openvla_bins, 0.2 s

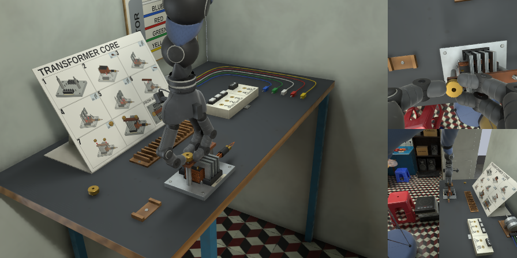R -15 73 927, 5 89 45, 69 -36 63, 13, tips 0 -19 158, 15 16 159, -15 16 159. Camera 1390, -5 -89 -46

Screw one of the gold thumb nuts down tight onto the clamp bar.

127 127 128 131 194 162 0 128 128 128 128 128 128 128 128 128
